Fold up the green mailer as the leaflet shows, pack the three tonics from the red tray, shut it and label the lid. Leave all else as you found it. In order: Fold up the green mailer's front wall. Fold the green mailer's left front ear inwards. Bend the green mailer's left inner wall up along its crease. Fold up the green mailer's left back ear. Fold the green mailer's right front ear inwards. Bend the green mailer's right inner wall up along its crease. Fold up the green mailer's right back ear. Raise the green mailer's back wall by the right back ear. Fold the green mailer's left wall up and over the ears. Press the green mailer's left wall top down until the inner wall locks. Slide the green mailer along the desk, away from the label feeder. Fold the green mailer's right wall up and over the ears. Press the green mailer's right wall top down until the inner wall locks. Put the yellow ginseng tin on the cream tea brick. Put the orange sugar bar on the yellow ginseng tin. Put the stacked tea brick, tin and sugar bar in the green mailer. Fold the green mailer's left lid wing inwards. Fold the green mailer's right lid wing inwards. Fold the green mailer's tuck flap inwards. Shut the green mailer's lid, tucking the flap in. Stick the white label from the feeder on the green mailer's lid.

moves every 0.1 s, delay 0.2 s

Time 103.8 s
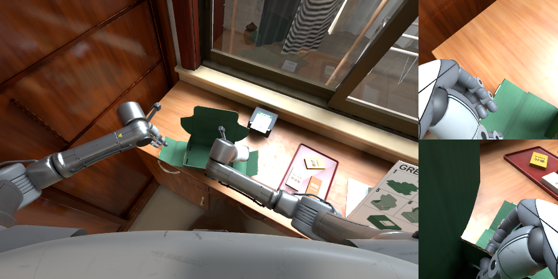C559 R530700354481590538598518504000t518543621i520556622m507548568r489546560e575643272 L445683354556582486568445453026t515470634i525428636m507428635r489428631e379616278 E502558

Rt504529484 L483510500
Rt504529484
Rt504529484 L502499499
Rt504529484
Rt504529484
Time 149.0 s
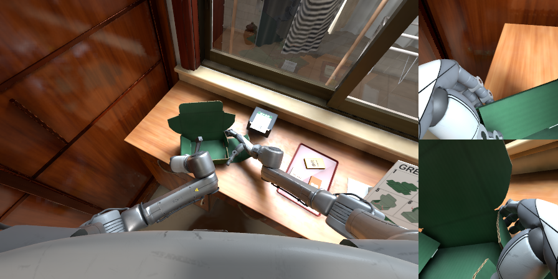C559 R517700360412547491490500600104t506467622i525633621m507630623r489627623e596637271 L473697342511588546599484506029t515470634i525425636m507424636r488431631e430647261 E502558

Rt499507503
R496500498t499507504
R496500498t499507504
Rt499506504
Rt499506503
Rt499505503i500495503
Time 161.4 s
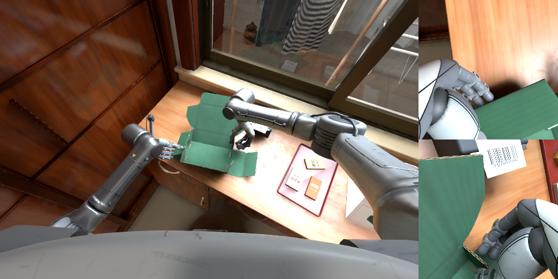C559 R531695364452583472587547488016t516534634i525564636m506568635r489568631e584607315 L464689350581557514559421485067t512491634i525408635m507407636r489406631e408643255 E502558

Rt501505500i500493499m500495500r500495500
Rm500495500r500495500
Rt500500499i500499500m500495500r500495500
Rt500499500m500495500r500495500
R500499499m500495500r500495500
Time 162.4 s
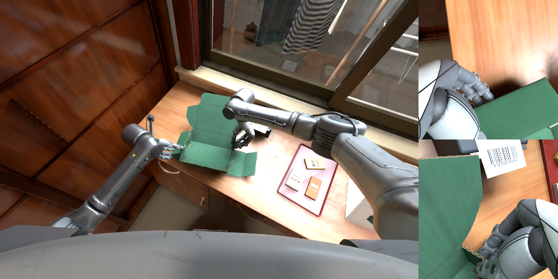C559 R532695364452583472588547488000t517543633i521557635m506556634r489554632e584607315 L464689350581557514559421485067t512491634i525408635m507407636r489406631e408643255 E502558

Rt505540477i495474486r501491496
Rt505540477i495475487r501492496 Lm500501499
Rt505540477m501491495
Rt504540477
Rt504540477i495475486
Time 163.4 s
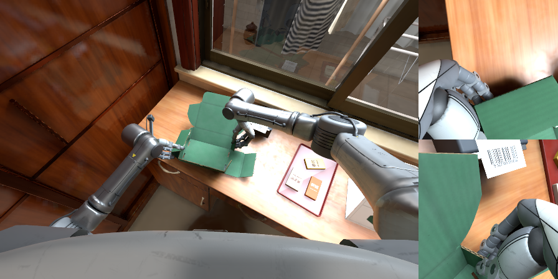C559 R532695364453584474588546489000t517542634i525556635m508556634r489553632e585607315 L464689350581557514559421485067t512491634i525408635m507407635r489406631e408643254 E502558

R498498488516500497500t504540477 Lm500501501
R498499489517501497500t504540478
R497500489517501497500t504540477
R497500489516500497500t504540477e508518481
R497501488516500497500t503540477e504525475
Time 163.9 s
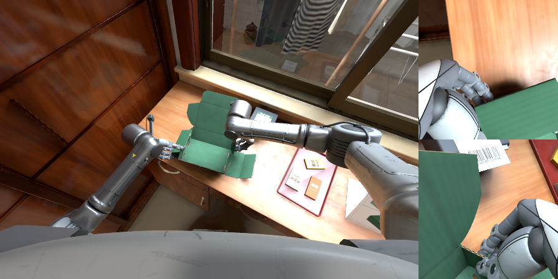C559 R531695360459591499591541501000t517542633i524556635m506555634r489553631e594611309 L464689350581557514559421485067t512491634i525408635m507407636r489406631e408643255 E502558

R497502489517500497500t503540478m500492496e501527473
R498503489517500496500t503540478e499526472
R498504489517500496500t503540478e497526471
R497504489517501496500t503540477e495526471 Lm500500499
R498505490517501496500t503540477e493525470
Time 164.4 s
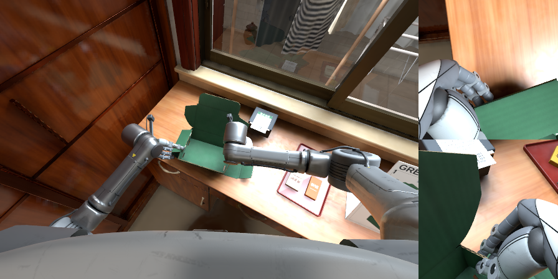C559 R530696356465590525593533513000t517542634i524556635m507555634r489553631e595623295 L464689350581557514559421485067t512491634i525408635m507408636r489406631e408643255 E502558

R498506490517500496500t503540477m499493496e492523470 L500499499m500499500
R499506492513500497500t503540477e493518475
R500505495507500499500t503540477e494512483
Rt502540478e495508489
R501504500t502540478
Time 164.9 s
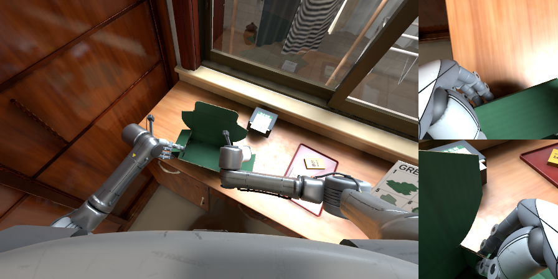C559 R529697354469583546595524519000t517542633i524556635m506555634r489553631e593633283 L464689350581557514559421485067t512491634i525408635m507407636r489406631e408643255 E502558

Rt502540478e496505494
Rt502540478
Rt502540478r500492496
Rt502540478m500494497
Rt502540477 Lt500501500
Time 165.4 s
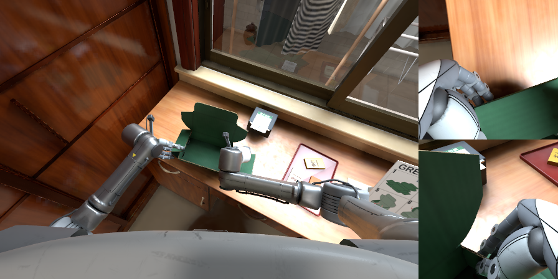C559 R529698354469583547595524520000t517542634i524556635m506555634r488553631e592635281 L464689351581557514559421485067t512491634i525408635m507407636r489406631e409643256 E502558

R501504500500500500500t502540477 L502499500500500501500r500502500
R500504499502500499500t502540477e496505494 L504499500500501503500t500493500i499505500m500503500r500505500
Rt501540478e494507490 L506500500501501505500t500499500i499502500m500502500r500501500
R500504499502500499500t501540478 L507501499501498505500t501497500i500503500m500504500r500503500
R500505499503501499500t501540478e494506490 L508503498502494506500t500495500i500503500m500502500r500504500
R500505498503501499500t501540478e493508489 L509505496502491508500t500495500r500505500
R501505498503500499500t501540478e494507489 L508505495502490510500t500494499i500505499m500503499r500501500
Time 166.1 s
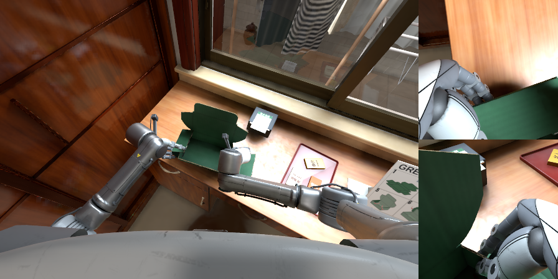C559 R529698354470582549595523521000t517542633i524556635m506555634r488553631e590638276 L466689351577562516564425485062t512488634i525411635m507409636r489410631e412644256 E502558

Rt501540478m500494498e494506490 L506505496501489511500t500494499i500505499m500504499r500501500
R501504499502500500500t501540478 L504506496501489512500t500494499i500504500m500505500r500501500
Rt501540478 L504506496500489513500t500494500i500503501
Rt500540477 L504506496500489513500t500494500m500505500
Rt500540477r501491495 L505505496500489513500t500493499i500503499m499505499r500501500
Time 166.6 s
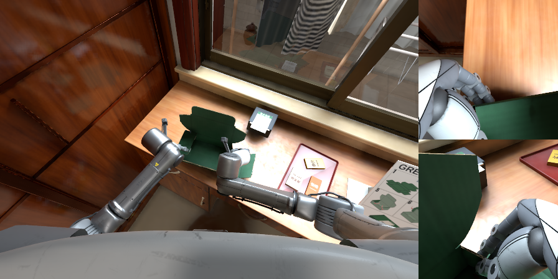C559 R528698353471579554595521522000t517542634i524555635m507555634r488553631e588640272 L468693349557576531580441498053t513484634i525417635m507412636r489413632e422647255 E502558

Rt500541477 L507506496500488513500t500493499i500503499m499506499
Rt500541477m499495497 L508506497500488513500t501491499m499504499r500501500
Rt500541477i495478488r500492496 L507506498499491510500t501490499r500501500e518501510
Rt500541477 Lt501489499m500502500
Rt500541477m500495498 L500503500499498502500t501491499r500501500
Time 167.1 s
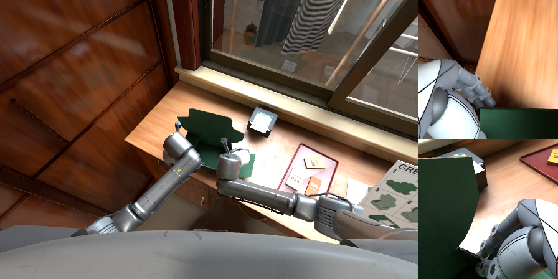C559 R528698353471579554595521522000t517541634i524555635m506555634r489553631e588640272 L470695349535585539589457512051t513485634i525421635m507414635r489414632e433648258 E502558

Rt500541477 Lt501490499
Rt500541477 Lr500501500
Rt500541477 Lr500501500
Rt500541477
Rt500541477r500491495 L500503500500499499500t501496500m499501500
Rt500541477 L500501499501500496500t500501500m500501500r500499500
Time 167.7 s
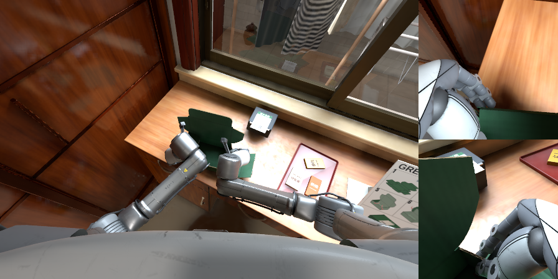C559 R528698353471579554595521522000t517541634i525555635m507555634r489554631e588640273 L470695349533586539590459514051t513485634i525421635m508414635r489415632e433648259 E502558

Rt500541477 L500498499502502493500i500499500m500499500
Rt500541477 L500496499502502492500r500498500
Rt499541477m499496498 L501496500502502494500r500499500
Rt499541477 L501498501
Rt499541477 L502499503t500499500m500502500
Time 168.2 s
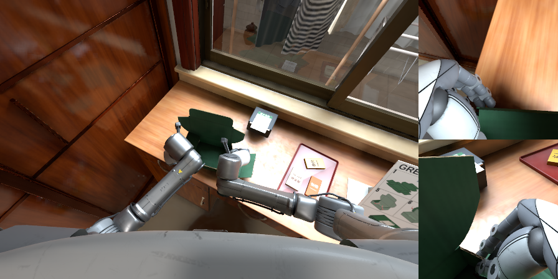C559 R529698353471579554595521521000t517541634i525555635m507555634r488553631e588640272 L471694348542581541586450510054t513486634i525420635m508411635r489414632e430648255 E502558

Rt499541477 L502500503
Rt499540477 L502500503m500503500
Rt499540477m500496499 L502500503
Rt499540478 L502499502m499504500
Rt499540478
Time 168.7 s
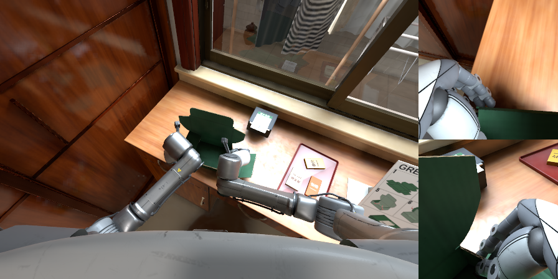C559 R529698353471579554596521521000t517542633i525555635m506555634r488553631e588640272 L471694350542581541586450510053t513485634i525420635m508411635r489413632e431648256 E502558

Rt498540478 Lm499505500
Rt498540478
Rt498540478 Lm500506499
Rt498540478 Lr500501500
Rt498540478 Li500496500m499504499
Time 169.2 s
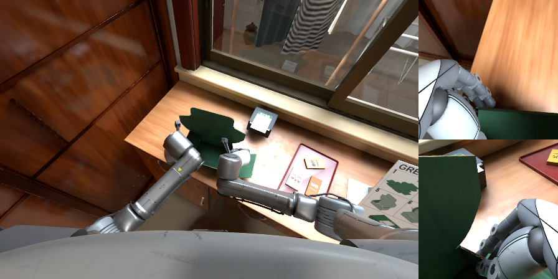C559 R529698353471579554596521521000t517542634i525555635m506555634r488553631e588640272 L471693350542581541586450510053t513485634i525420635m507411636r489413632e431648256 E502558

Rt498540478 L502501501500499501500t500498500i500499501m499502500
Rt498540477 L503501502499499504500t500493500i500502500
Rt498540477 L504501503498499507500t501485499i499508500m499505500r500502500
Rt497540478 L504501504498499508500t501479497i499512498m499507499r500503499
Rt497540478 L504502504498498506500t503467490i499518495m499513497r500507499
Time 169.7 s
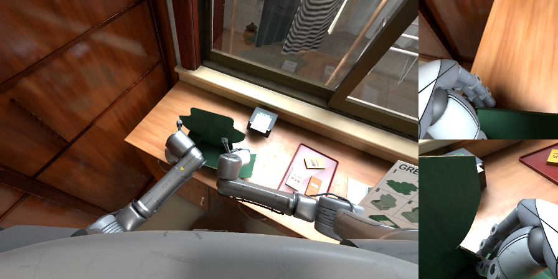C559 R529698353471579554596521521000t517542633i525555635m506556634r488553631e588640272 L472694351537584540589455512047t514480634i525421635m507411635r488414632e433648259 E502558

Rt497540478 L503502503498498504500t502468488i499520494m500516496r500509498
Rt497539478i494476487 L502501502499499503500t499484494i499513496m500512497
Rt497539478 L502501502500499503500t497491498i499512498m500512499r501504500
Rt497539478 L501501502500499503500t499479492i498519494m499518496r501508499
Rt497539478 L501501502499499502500t499476490i498521493m499519496r501508499e501498508
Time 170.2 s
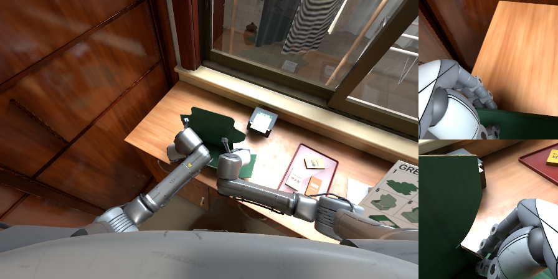C559 R529698353471579554596520521000t517542633i525556635m506556634r488553630e588640272 L472695353529588539592464515023t517462630i525429634m507416634r488418631e436647263 E502558

Rt497539478 L500501501499499501500t500472487i497523491m499521494r500509498
Rt496539478 L500502500499499501500t500471487i497522492
R499503499499499500500t496539478 L499503499t500471487i497522492m499521494r500509498
Rt496539478 L499502500499499502500t499471487
Rt496539478 L498503500t499471487
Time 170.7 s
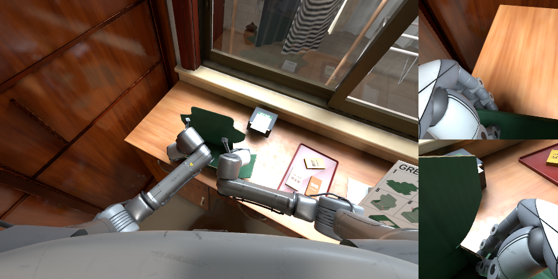C559 R529698353472579554596520521000t517542633i525556635m506556634r488553630e588640272 L471696353526589538593466516020t517463631i525433634m507420635r488422631e436647265 E502558

Rt496539478 L498504500t499470486m499519493r501508499
Rt496539478 L497505500499499501500t499470487
Rt496539478 L497505500t499469486r501508499
Rt496539478 L497506500t499468486i496518492r501508498
Rt495539478 L496507500499499502500t498468486r501508498
Rt495539478 Lt498467486m499516494
Rt495539478 Lt504464483m499513495r500505499
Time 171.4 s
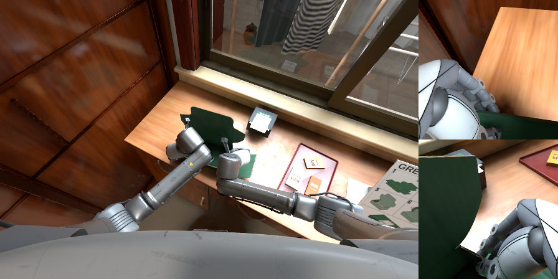C559 R529698354471579554596520521000t517542633i525556635m506556634r488553630e587640273 L469696354525589538593467516019t516465632i525436634m507423635r488425631e435647266 E502558

Rt495539478 Lt504464483
Rt495539478 L496507499t504464483
Rt495539478i494475486 Lt504464483r501506499
Rt495539478 Lt504465483
Rt495539478 Lt504465483
Rt495539478i494476487 Lt504465484
Rt495540478 Lt503466486m499512496
Rt495539478 L497506499500497501500t501483494i499508497m500506498r500503499
Rt495539478 L499504499501497501500t500500499i500499500m501500500r500499500
Rt495539478 L501502500502496502500t500501500m500499500
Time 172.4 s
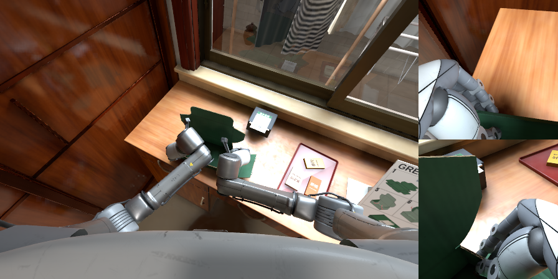C559 R529698354471579554596520521000t517542633i525556635m506556634r488553630e587640273 L469696354524589539593468516020t516466632i524436634m507424635r488426631e435647265 E502558

Rt495539478 L502501500502496502500i500499500r500499500
Rt495539478 L503499500503497502500m499499500r500499500
Rt495539478 L504497499503497502500t500501500i500499500r500498500
Rt495539478 L505496499503497501500t499506500i500495500m500496499r500495500
Rt495539478i494475486 L505496499504497501500t498513501i500486500m500493499r501491500
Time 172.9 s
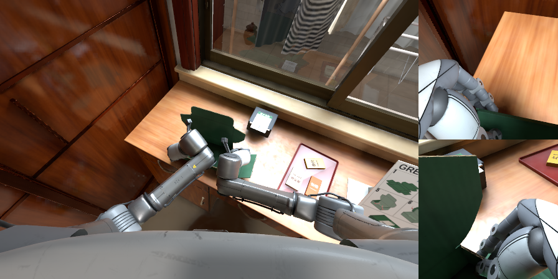C559 R529698353472579554596520521000t517542633i525556635m506556634r488553630e588640272 L470695353519588544593470519026t516468632i525432635m507419636r488422631e438647264 E502558

Rt495539478 L504497499t497515502i499484500m499493499r501491500
Rt495539478 Lt498510502i500487500m499495499r502493500
Rt495539478 L500499500t499502501i500497500r501496500
Rt495539478i494475486 Lt500495501
Rt495539478 Lt501482498i500509500m500505500r500501500
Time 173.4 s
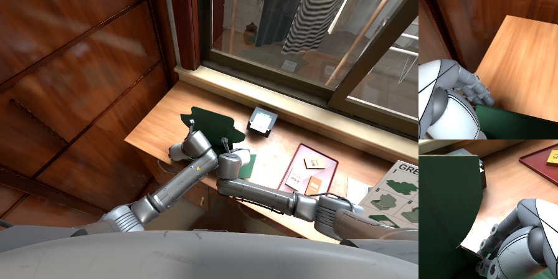C559 R529698353471579554596520521000t517542633i525556635m506556634r488553630e588640272 L472694354517587547593470521054t513483634i524415635m506410635r489411631e440647264 E502558

Rt495539478 Lt503470493i499516498m500511499r500504500
Rt495539478 Lt503467489i499519496m500515498r500507500
Rt495539478 L500500499t499484495i499510498m500509499r500504500
Rt495539478 L500500500t497498500i500505499m500509499r500503500
Rt495539478 Lt495505503i500501501m500507500r500502500
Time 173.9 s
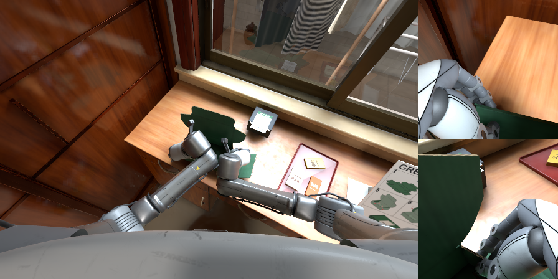C559 R529698353471579554596520521000t517542633i525556635m506555634r488553630e588640272 L472694353517587547593471521018t518457629i524429633m507416634r489415631e440647264 E502558

Rt495539478 L501500500t495507503i500499501m500506500
Rt495539478 Lt495508502i500497501
Rt495539478 Lt496507502i501496501m499504500
Rt495539478 Lt497506501i500498500
Rt495539478 Lt498504501i500499500m500503499r500501500
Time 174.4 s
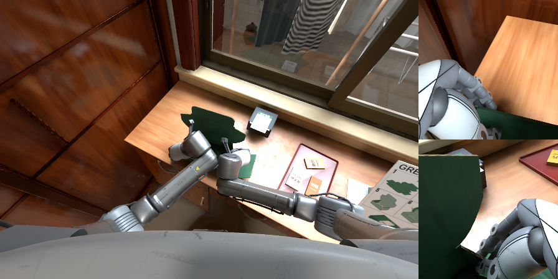C559 R529698353471579554596520521000t517542633i525556635m506555634r488553630e588640272 L471694354517587547593471521029t516467633i524426635m507416636r489415631e439647264 E502558

Rt495539478 Lt498502500
Rt495539478 Lt498502500i500499500
Rt495539478m500497499 Lt499501500
Rt495539478 Lt499501500m499503500
Rt495539478 Lt499501500i500499500
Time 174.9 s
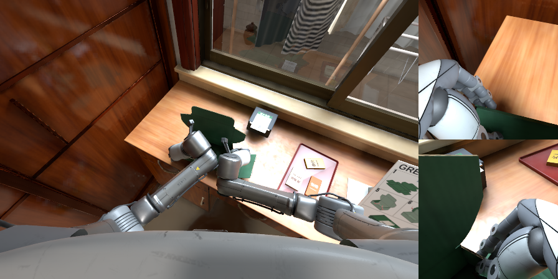C559 R529698353471579554596520521000t517542633i525556635m506555634r488553630e588640272 L471694354517587547593471521035t515472634i525425635m507416635r489415631e439647264 E502558

Rt495539478 Lt499501500r500501500
Rt495539478 L501500500t499500500m500502500r500501500
Rt495539478 L501502500m501500500r500500499
Rt495539478 L500503501r500499500
Rt495540478 L500503501
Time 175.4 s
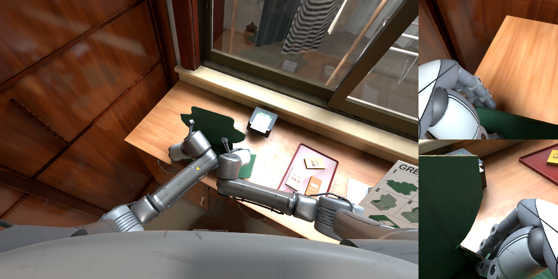C559 R529698353471579554596520521000t517542633i525555635m506555634r488553630e588640272 L471695354517587547593471521037t515472634i525424635m507415636r489415631e440647264 E502558

Rt495540478 L500502501t500501500m500500499
Rt495540478 L500502500i500499500
Rt495540478 L499502501t500502500r500499500
Rt495540478 L499503501t500502500i500498500m499500500r499500500
Rt495540478 Lt500497499i500502500m499501500r500501500
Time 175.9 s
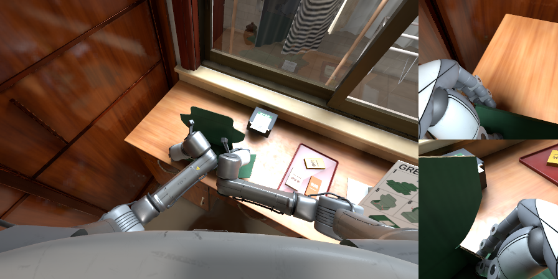C559 R529698353471579554596520521000t517542633i525555635m506556634r488553630e588640272 L471696354517587547593470521039t515473634i525423635m508414635r489413631e440647264 E502558

Rt495540478 L500502500t500493499i500503500m499502500
Rt495540478 L500502501t500493499
Rt495540478 L499502501t500495500i500502500
Rt495540478 L499502500t500496500i500502500m500503500r500502500
Rt495540478 L499502500t500495499i500503500m500504500r500503500
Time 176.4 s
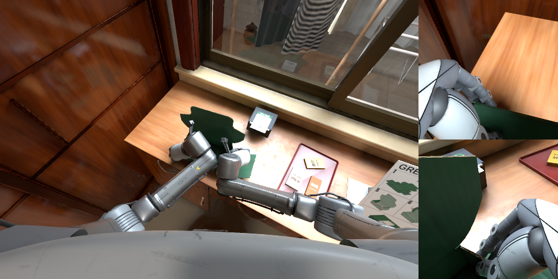C559 R529698353471579554596520521000t517542633i525555635m506556634r488553630e588640272 L471697355517587547593470521033t515470633i525426635m507414635r489413631e440647265 E502558

Rt495540478 L499502500t500493498i500504499m500505499
Rt495540478 L499502500t500492498i500504499m500505499r500503500
Rt495540478 L499502500t500491498i500504499r500503500e497499503
Rt495540478 L499502500t499491498m499504500r500504499
Rt495540478r502492496 L499502500t499491498i499504500m499505500r500504499
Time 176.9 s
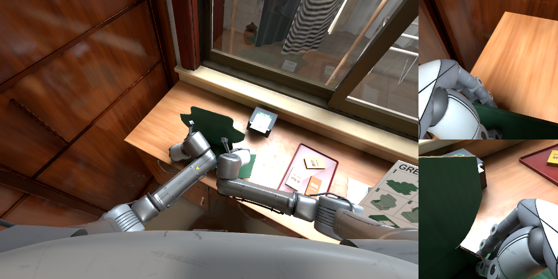C559 R529698353471579554596520521000t517542633i525555635m506556634r488553630e588640272 L471698355517587547593471521026t516466633i525430634m507418634r489415631e439647265 E502558

Rt495540478 L498502500t499490497i499504499r500505500
Rt495540478r501493496 Lt499489497i499505499m500505499r500504500
Rt495540478r500495497 L498502499t499487496i500505499m500505499r500504500
Rt495540478 L498502499t499486496m500505499r500504500
Rt495540478 L498502499t499485495i500505499m500505499r500504500
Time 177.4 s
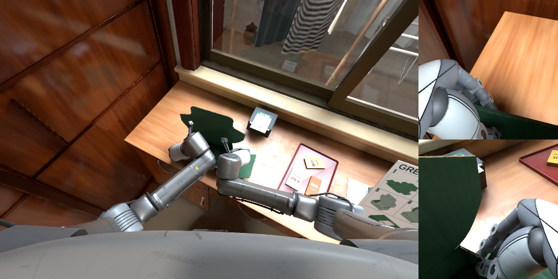C559 R529698353471579554596520521000t517542633i525555635m506556634r489553630e588640272 L470699355517587547593471521019t516464633i524435634m507422634r488418631e439647265 E502558

Rt495539478 L498502499t499484494m500505499r500504500
Rt495539478 L497503499t499482494i499505498m500506499r500505500
Rt495539478 Lt499481493i499505498
Rt495539478 L496503499t499480493i499506498r500505499
Rt495539478 Lt499479492r501505499
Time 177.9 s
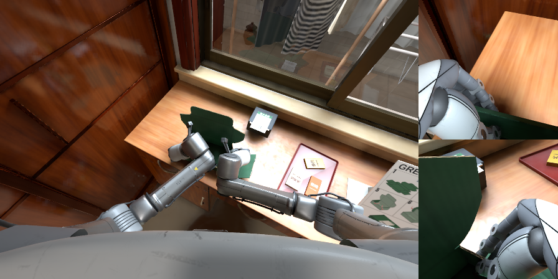C559 R529698353471579554596520521000t517542633i525555635m506556634r490554630e587640272 L469699355517587547593471520016t516463633i524437633m507424634r488420631e438647265 E502558

Rt495539478 L497504499t499477491m499505499
Rt495539478 Lt499476490i500506498
Rt495539478 L498505499t499475490m500505499
Rt495539478 Lt499474489i499506498r500505499
Rt495539478 L498505499t499473489i499507498m500506499
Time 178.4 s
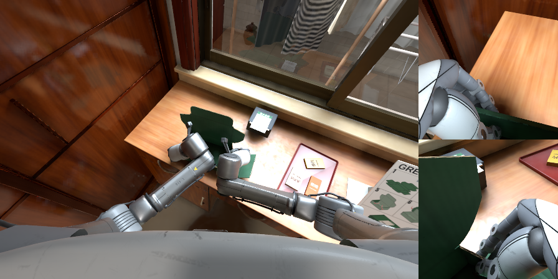C559 R529698353471579554596520521000t517542633i525555635m506556634r490554630e587640272 L469700356517586547593471520014t517462633i525439633m507426634r489421631e438647265 E502558

Rt495539478 Lt499472488
Rt495539478 L498505499t499471488i499508498m499506499
Rt495539478r500495497 Lt499470487i498508497m499507499r500506499
Rt495539478 Lt499469486i498509496m499508498
Rt495539478 Lt499468485i498510496
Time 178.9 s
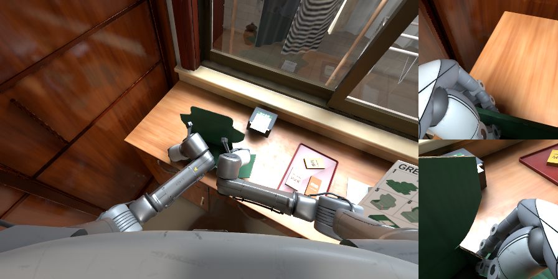C559 R529698354471579554596520521000t517542633i525555635m506556634r490554630e587640273 L469700356517586547594471520013t517462633i524439633m507426634r489421630e438647265 E502558

Rt495539478r500496498 Lt499467485i499511496m499508498
Rt496534483i494478488m500497499 L498505499t499466484
R499502499t497515495i498491496m500499500r500498499e497502497 L498506499t499465483m500509498r500506499
R499501499t500499500i500501500m499500500r500500499e496503494 L498507499t499464482i498512495m500510497
Rm500501500r500501500e495504493 Lt500463481r500507499
Rm500501500e495504493 L498508499t505461480i497516493m499510497r500504500
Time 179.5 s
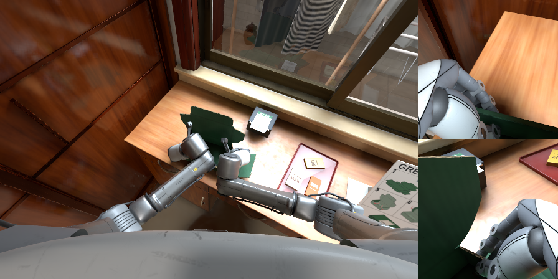C559 R529698354471579554596521521000t517541634i526556635m507556635r490554630e587641271 L469700356517586547594471520011t517461633i525440633m507427634r489421630e438647265 E502558

R499500499t500500499i500501500m500502500r500502500e495504492 Lt505460479i497516492m499510497r500505500
R499499500t500499500i500502500m500503500r500503500e495504492 Lt505460479i498516492m499510497
R499498500t499495499i500507499m500507500r500508501e495504493 Lt505460478
Rt498491500i500513499m500510500r500511501e495504493 Lt505460478m499510497
R500499500t498489501i499514500m500512501r499511501e494504493 Lt505461479r500505499
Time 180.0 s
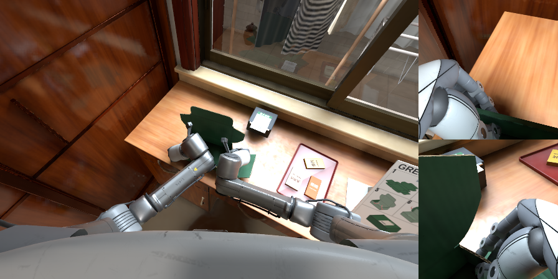C559 R528698354471580553595521521004t517538634i526559636m506559635r490557630e584643267 L469700356517586547594471520010t517461633i524441633m507428634r489422631e438647265 E502558

R500498500t498489501i499512501m500512501r499512501e494504492 Lt505462479r500505499
R498498494497502502500i499507501m500509501r499511501e489506487 Lt505462479
R495498486494505504500t500497500m500505500e483508481 Lt505461479
R493498482492506505500e479509478 Lt505462479
R493498482491506505500e481508482 Lt505462479
